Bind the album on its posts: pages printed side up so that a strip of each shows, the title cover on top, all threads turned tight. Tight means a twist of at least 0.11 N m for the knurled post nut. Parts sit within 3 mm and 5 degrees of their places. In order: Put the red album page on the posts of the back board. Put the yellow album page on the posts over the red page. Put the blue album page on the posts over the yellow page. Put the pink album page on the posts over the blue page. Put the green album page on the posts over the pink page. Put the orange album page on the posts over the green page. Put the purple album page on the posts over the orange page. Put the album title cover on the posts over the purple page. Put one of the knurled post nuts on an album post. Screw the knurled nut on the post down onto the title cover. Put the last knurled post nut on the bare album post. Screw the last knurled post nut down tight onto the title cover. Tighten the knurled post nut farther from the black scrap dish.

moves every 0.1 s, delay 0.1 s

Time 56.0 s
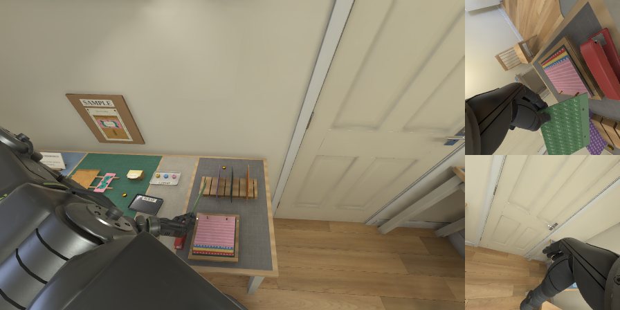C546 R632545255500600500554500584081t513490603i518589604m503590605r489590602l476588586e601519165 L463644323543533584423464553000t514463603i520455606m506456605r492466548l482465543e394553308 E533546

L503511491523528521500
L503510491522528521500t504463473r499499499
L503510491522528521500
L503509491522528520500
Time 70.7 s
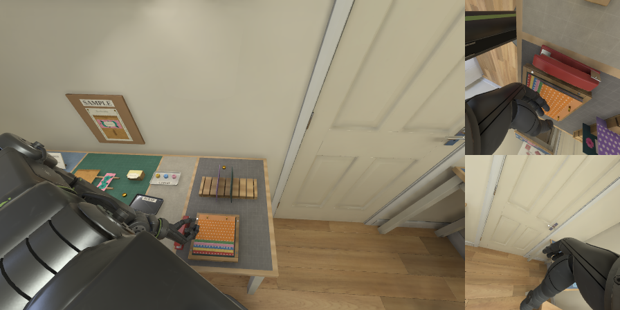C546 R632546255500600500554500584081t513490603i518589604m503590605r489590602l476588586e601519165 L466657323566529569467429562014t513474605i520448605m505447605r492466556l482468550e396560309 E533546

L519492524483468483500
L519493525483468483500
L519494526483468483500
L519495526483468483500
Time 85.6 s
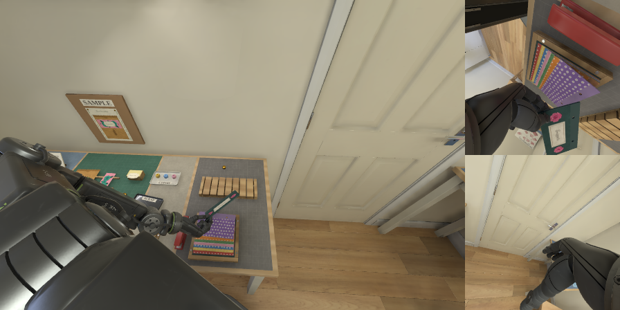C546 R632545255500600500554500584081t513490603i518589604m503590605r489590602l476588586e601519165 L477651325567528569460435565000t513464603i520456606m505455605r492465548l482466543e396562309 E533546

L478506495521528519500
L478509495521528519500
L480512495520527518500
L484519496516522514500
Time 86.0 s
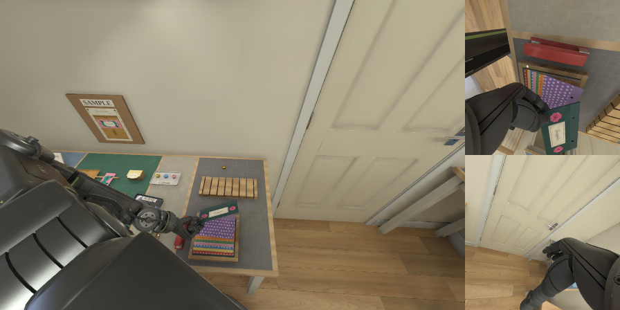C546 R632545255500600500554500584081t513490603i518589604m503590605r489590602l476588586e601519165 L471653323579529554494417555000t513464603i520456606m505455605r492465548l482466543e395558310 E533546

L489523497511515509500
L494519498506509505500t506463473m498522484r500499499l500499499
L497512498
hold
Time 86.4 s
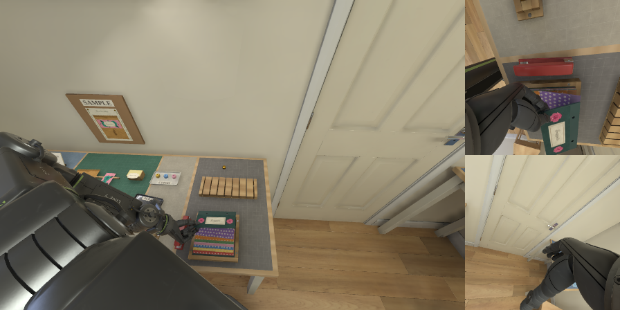C546 R632545255500600500554500584081t513490603i518589604m503590605r489590602l476588586e601519165 L467659322585533542514410542000t513464603i520456606m505455605r492465548l482466543e396560309 E533546

hold
hold
hold
L500504501500498502500
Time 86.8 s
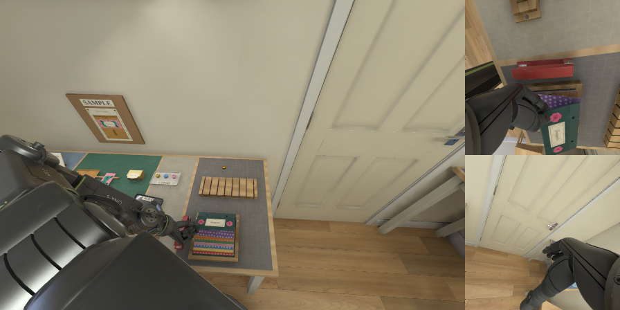C546 R632545255500600500554500584081t513490603i518589604m503590605r489590602l476588586e601519165 L467661322585533541515410541000t512464603i520456606m505455605r492464547l482465543e396561309 E533546

L500509501500497504500
L501511501
L500509500
L500507500
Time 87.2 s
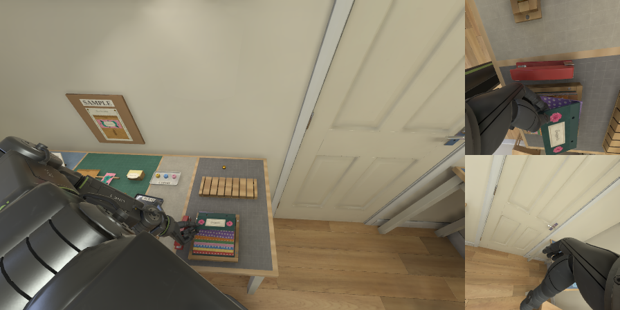C546 R632545255500600500554500584081t513490603i518589604m503590605r489590602l476588586e601519165 L467663322583535543517410541000t512464603i520456606m505455605r492464547l482465543e396563310 E533546

L499506500498500501500
L499505500496500501500
L499504500495500500500
Li493522487m498523483
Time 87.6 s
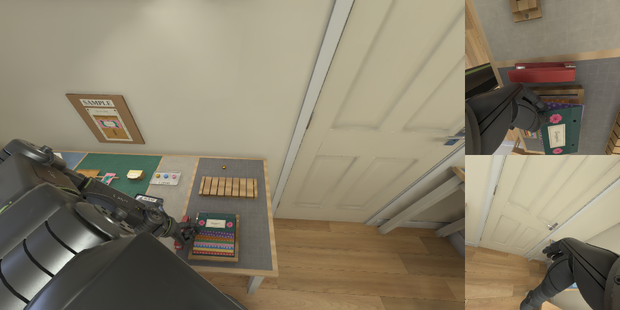C546 R632545255500600500554500584081t513490603i518589604m503590605r489590602l476588586e601519165 L467665322583537542518411543000t511464603i520457605m505455605r492464547l482465543e397565310 E533546

L500501500
L500500500499500500500
Lt509463473i493521488m498524482
hold
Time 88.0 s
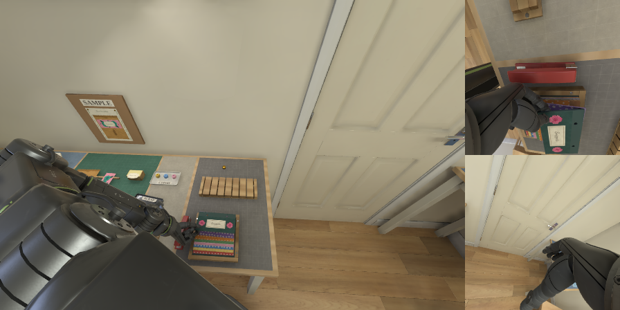C546 R632545255500600500554500584081t513490603i518589604m503590605r489590602l476588586e601519165 L467666322583538541518413545000t511464603i521458605m505454605r492464547l482465543e397565311 E533546

hold
hold
L499500499494499499500
L499499499489499498500
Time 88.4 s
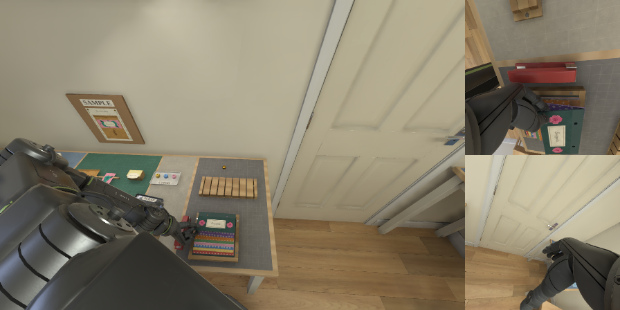C546 R632545255500600500554500584081t513490603i518589604m503590605r489590602l476588586e601519165 L467665322583538541518413546000t511464603i520457605m505454605r492464547l482465543e398565311 E533546

L499500499489499498500
L499502500491499499500
L500503499491500499500
L500502500491500500500t510463473m498526481
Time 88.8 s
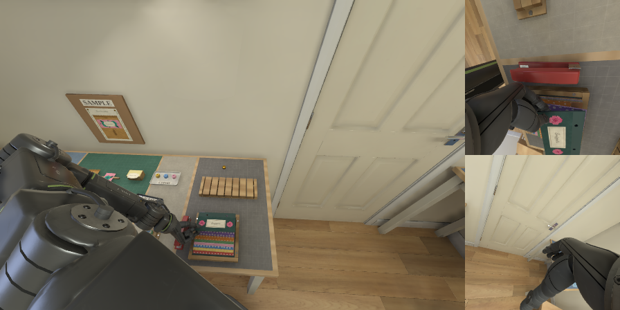C546 R632545255500600500554500584081t513490603i518589604m503590605r489590602l476588586e601519165 L467666322583541538516417554000t510464603i520458605m505454606r492464547l482465543e399563313 E533546

L499501500
hold
hold
hold
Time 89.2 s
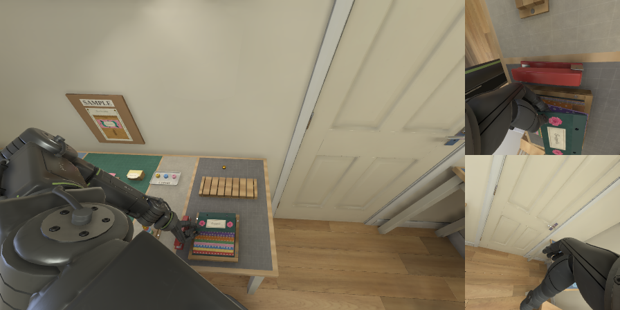C546 R632545255500600500554500584081t513490603i518589604m503590605r489590602l476588586e601519165 L467666322583543535515422560000t510464603i520458605m505453606r492464547l482465543e401562316 E533546

Lt512464474i494519489m498527479
hold
L500500499499500500500
L500499499494500501500
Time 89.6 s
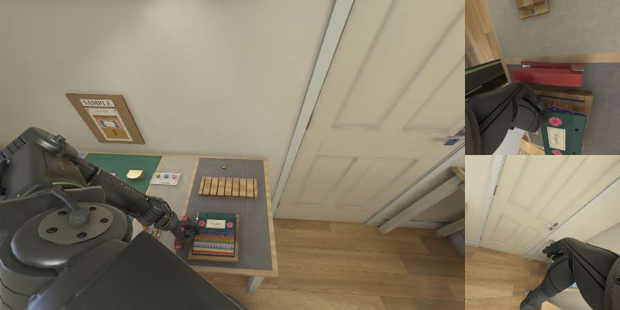C546 R632545255500600500554500584081t513490603i518589604m503590605r489590602l476588586e601519165 L467666322583544535516422561000t510464603i520458605m505453606r492464547l482465543e401562316 E533546

L499498500490500501500
L499500500489500502500
L499502500491500501500
L499503500492500501500t513463474m498528478
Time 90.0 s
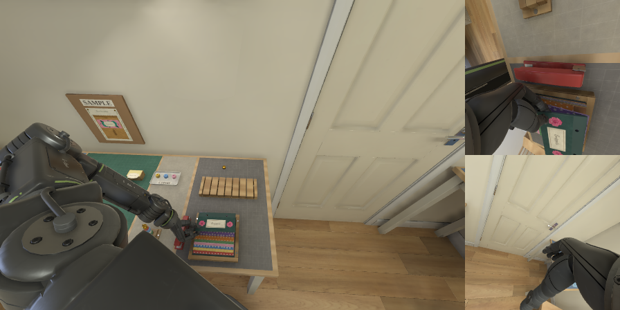C546 R632545255500600500554500584081t513490603i518589604m503590605r489590602l476588586e601519165 L467666322583547532516427566000t510464603i520458605m505453606r492464547l482465543e403561319 E533546

L499502500491500501500
hold
L499501500
Lt515464474m498529477
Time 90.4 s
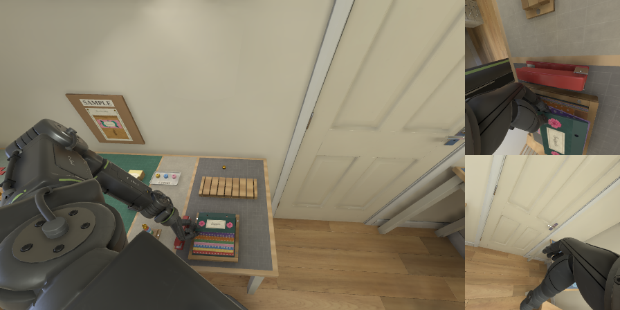C546 R632545255500600500554500584081t513490603i518589604m503590605r489590602l476588586e601519165 L467667322582550528517433572000t508464603i520459605m505453607r492464547l482465543e405560321 E533546

hold
hold
L500499500495500501500t516464473m498529476
L499498500490500501500
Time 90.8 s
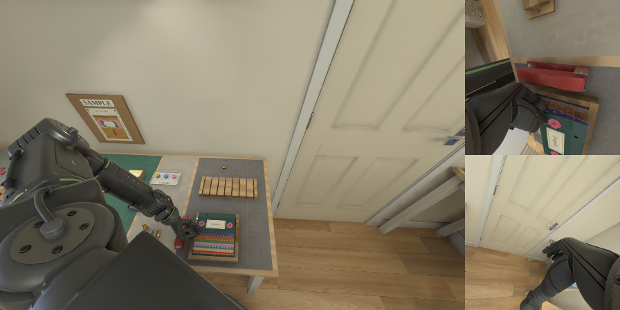C546 R632545255500600500554500584081t513490603i518589604m503590605r489590602l476588586e601519165 L467667323582551527517434573000t508464603i520459604m505453607r492464547l482465543e406560321 E533546

L500499500489500501500e504499504
L500502500490500501500
L500503500491500501500
L499503500491500501500t518463473i495517491m498530475
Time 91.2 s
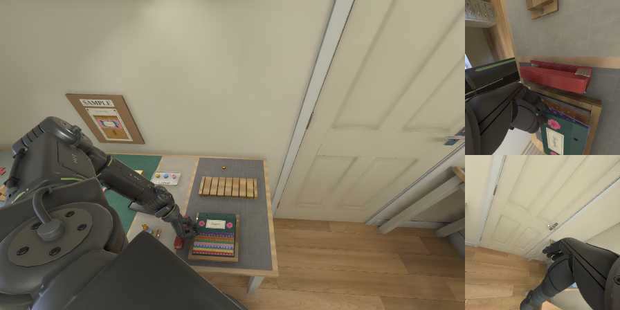C546 R632545255500600500554500584081t513490603i518589604m503590605r489590602l476588586e601519164 L467667323582554522517442579000t508464602i519460604m505452607r492464547l482465543e407560323 E533546

L500502500493500501500
hold
hold
Lt519463472i496514491
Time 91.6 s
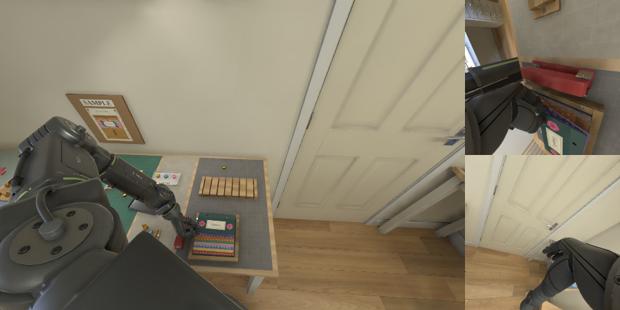C546 R632545255500600500554500584081t513490603i518589604m503590605r489590602l476588586e601519165 L467667323581555518517447583000t506464602i519462604m506452607r492464547l482465543e408561324 E533546

hold
L500501499499500500500
Li496513493m498531474
hold
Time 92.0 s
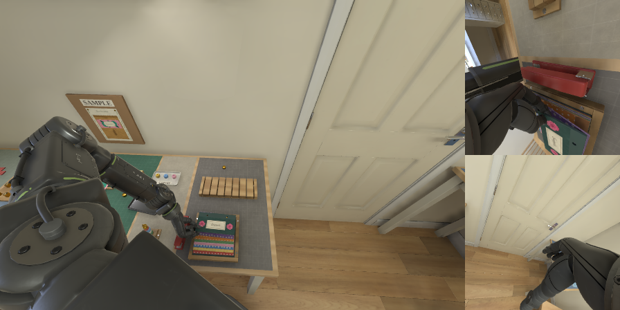C546 R632545255500600500554500584081t513490603i518589604m503590605r489590602l476588586e601519165 L467667323581556518517447583000t506463602i519462603m506452607r492464547l482465543e409561324 E533546

L500500500e498501498
L500498500
L500495499
L500491499
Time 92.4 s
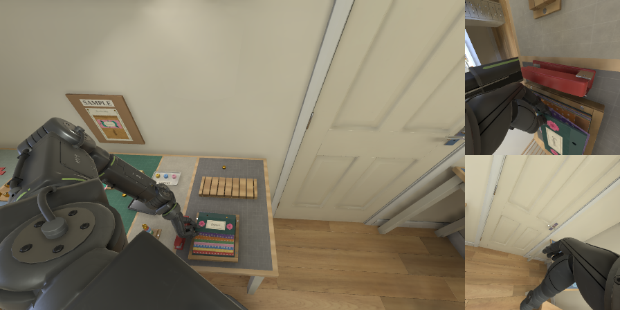C546 R632545255500600500554500584081t513490603i518589604m503590605r489590602l476588586e601519165 L467667323581556518517447583000t506463602i519462604m506452607r492464547l482465543e408561323 E533546

L500489499
L500491499e493497494
hold
hold
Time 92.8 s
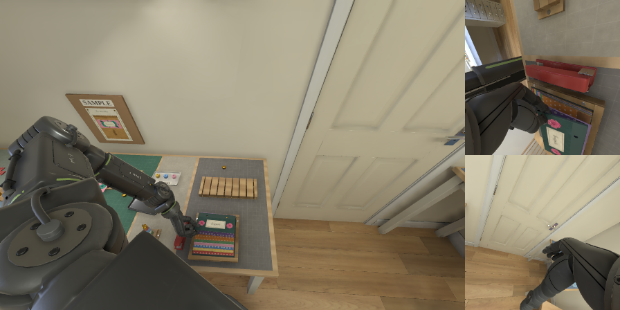C546 R632545255500600500554500584081t513490603i518589604m503590605r489590602l476588586e601519164 L467664323581556518517448583000t508464602i520460604m505453607r492464547l482465543e406560322 E533546

hold
Li494517490m498529475
hold
hold
L499501499504500500500
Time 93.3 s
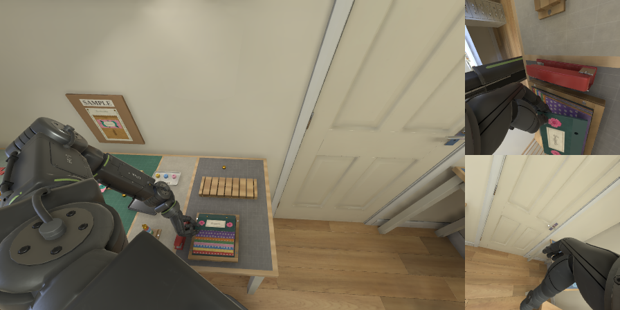C546 R632545255500600500554500584081t513490603i518589604m503590605r489590602l476588586e601519164 L467664323581556518517448583000t509464602i520459605m505453606r492464547l482465543e405560321 E533546

L499502498509500500500
L499503498513500500500e492503491
L499504498514500499500
L499504498511499499500
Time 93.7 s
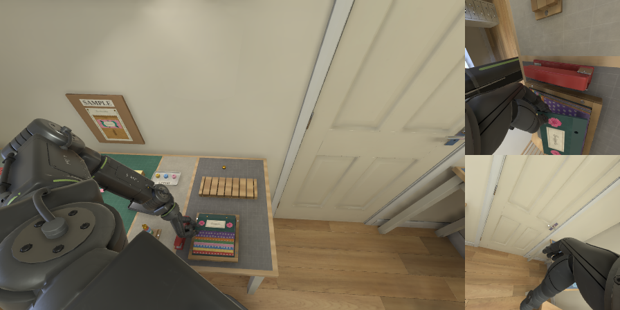C546 R632545255500600500554500584081t513490603i518589604m503590605r489590602l476588586e601519164 L467665322581554523517440578000t509464602i520459605m505453606r492464547l482465543e404560320 E533546

L499505499
L499505499502500500500
L500505499498500500500
L499503500495500500500e501504500
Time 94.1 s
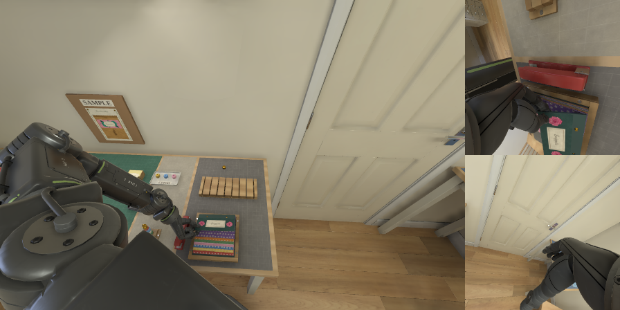C546 R632545255500600500554500584081t513490603i518589604m503590605r489590602l476588586e601519164 L467666323581551527517435574000t510464603i520458605m505453606r492464547l482465543e403561318 E533546

L499502500493500501500e501504500
L499501500494500501500
L500501500
hold
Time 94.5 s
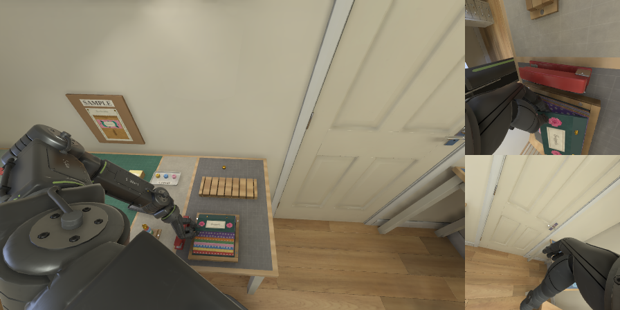C546 R632546255500600500554500584081t513490603i518589604m503590605r489590602l476588586e601519165 L467667323581553524517439578000t510464603i520459605m505453606r492464547l482465543e403562319 E533546

hold
L499500500499500500500
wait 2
Lt514468480i495515493m498525483
L499499499t506487495i498506498m499511495
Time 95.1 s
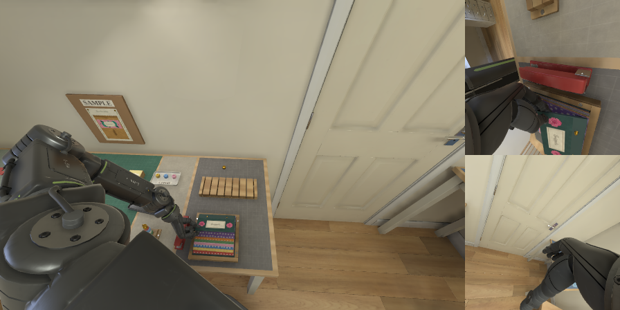C546 R632546255500600500554500584081t513490603i518589604m503590605r489590602l476588586e601519165 L467667323581554523517440578000t510464603i520459605m505453606r492464547l482465543e403562319 E533546

L499498499t500501500i500499500m500499500
L500497499t500501500
L499497499t501501499i500498499m500498499
L496497498t501502499i500498499m500499499
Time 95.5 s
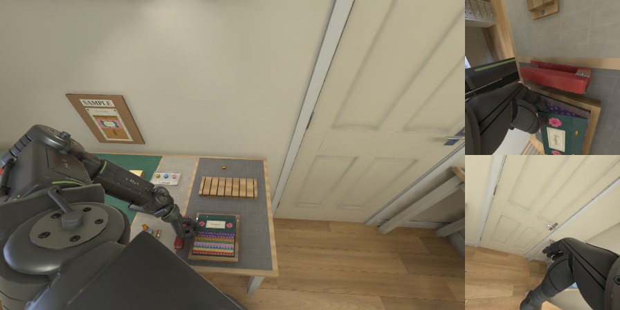C546 R632545255500600500554500584081t513490603i518589604m503590605r489590602l476588586e601519164 L467666323581554523517440578000t508466603i521457605m505451607r492464547l482465543e403562319 E533546

L490497497t501505500i501494500m500496499r500500501l500500501
L484498495t503508501i500491500m500495499r500500503l500501503
L476498492t503506502m500497500r500501503l501503503
L471496491t502505502m500498500r500502506l500501503
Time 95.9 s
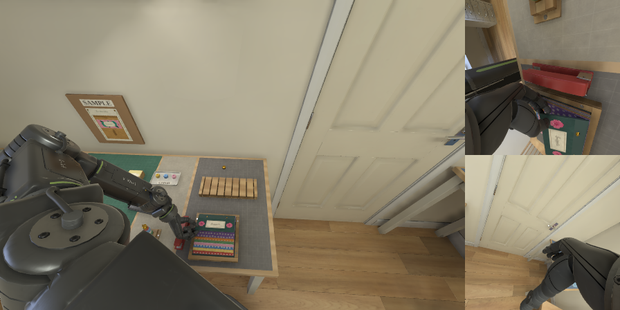C546 R632546255500600500554500584081t513490603i518589604m503590605r489590602l476588586e601519164 L464666322581554523517441579008t510470603i521452605m505447606r492464548l482465543e402561317 E533546

L475488492t501508501i499492501m500494500r500500503
L484477495t501508501i499492501r500500503l500500502
L493467498t501506500m500495500r500500502
L498460499i500497500
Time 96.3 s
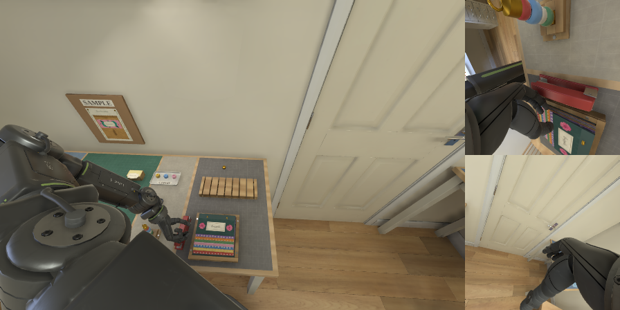C546 R632545255500600500554500584081t513490603i518589604m503590605r489590602l476588586e602519164 L457663320581554523517441579024t512479605i520443605m505442606r492465553l482466547e397558312 E533546

L499454499l500500501
L500452499r500500501l500500501
L500463499l500500501
L500478499l501500502
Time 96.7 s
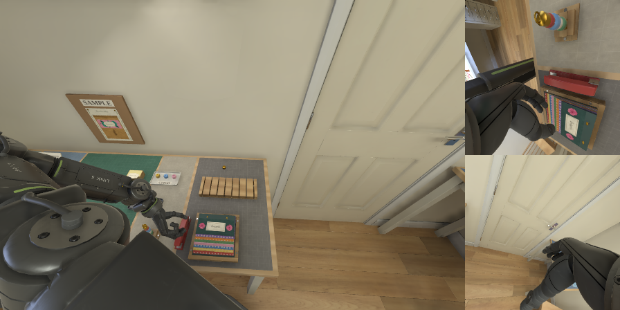C546 R632546255500600500554500584081t513490603i518589604m503590605r489590602l476588586e601519165 L456650320581554523517441579029t513481604i520440605m505440606r492466554l482467548e391550303 E533546

hold
hold
hold
L500499500
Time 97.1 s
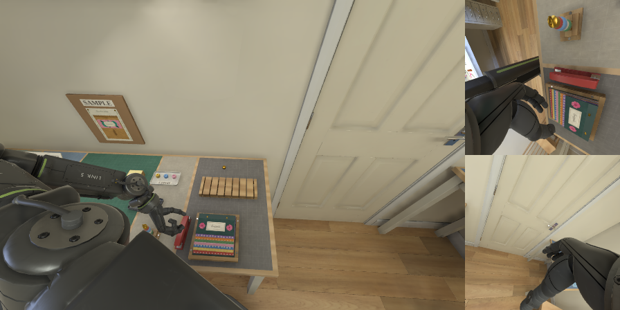C546 R632545255500600500554500584081t513490603i518589604m503590605r489590602l476588586e601519165 L457644320581554523517441579029t513481604i520440605m505440606r492466555l483467550e389548300 E533546

L500499500
L502500506500496500500
L508501522499486499500
L518502546498471498500
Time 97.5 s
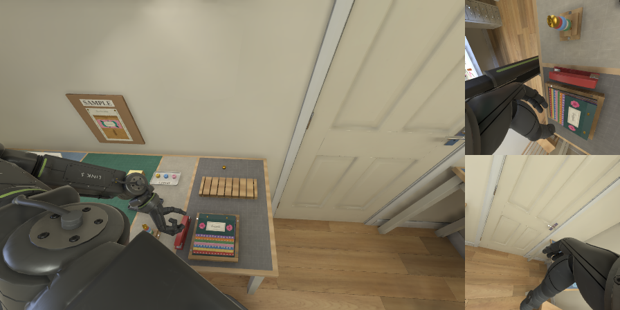C546 R632545255500600500554500584081t513490603i518589604m503590605r489590602l476588586e601519165 L457644321581554525516441579029t513481604i520440605m505440606r492466555l483467550e389548300 E533546

L527501574495454495500
L535498602491436492500
L538494624486420486500
L539489638479406478500
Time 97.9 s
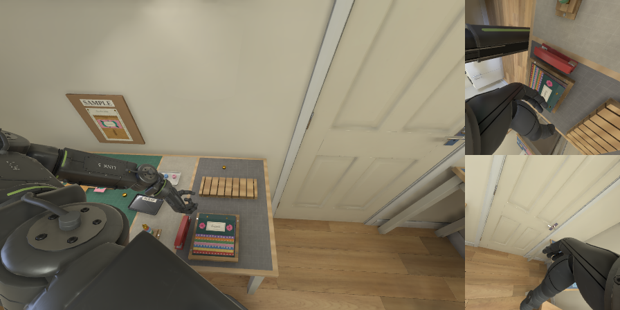C546 R632545255500600500554500584081t513490603i518589604m503590605r489590602l476588586e602519165 L465645345563553557473446580029t513481604i520440605m505440606r492466555l483467550e393551306 E533546

L535486640473396469500
L530485631467390461500e549531545
L527487612463388454500e553532541
L526490588462390450500e557529538
